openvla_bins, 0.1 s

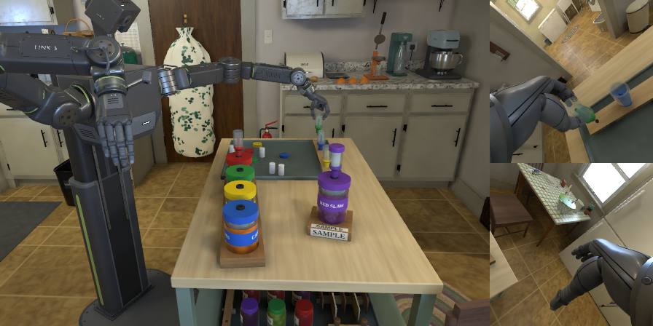R -241 -25 738, 3 92 39, 32 36 -87, 81, tips 13 -10 103, 18 89 104, 3 90 105, -11 90 102, -24 88 86. L 327 -202 1577, 2 92 39, -100 1 2, 27, tips 13 -19 104, 20 -58 105, 5 -58 105, -8 -35 48, -18 -35 43. Base. Camera 1447, -2 -92 -39

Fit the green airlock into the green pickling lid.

128 128 128 128 128 128 255 128 128 128 128 128 128 128 128 128 128 128 128 128 128 128 123 124 111 128 134 131 37 128 128 128 128 128 128 128 128 128 128 128 128 128 128 128 128 128 128
